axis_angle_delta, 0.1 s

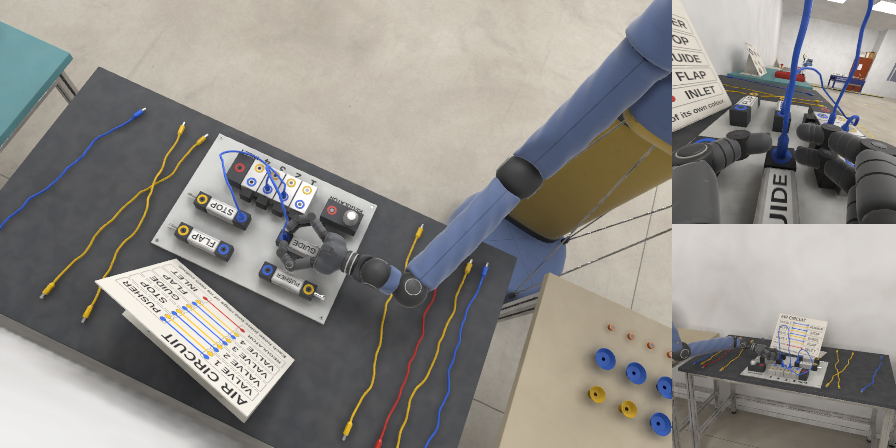R 761 -703 76, 15 -97 -18, -98 -17 10, 26, tips 0 -25 158, 15 23 160, -15 24 160. Base. Camera 1056 -482 1251, -32 -10 -94, -56 82 10

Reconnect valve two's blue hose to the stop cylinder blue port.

position: -0.5 2.7 1.3; rotation: -0.92 0.30 -0.26 0.1; gripper: 2.7; thumb: 0.0 0.0 0.0; index: 0.0 0.1 -0.1; middle: 0.0 0.0 0.0
base: 0.0 0.0 0.0
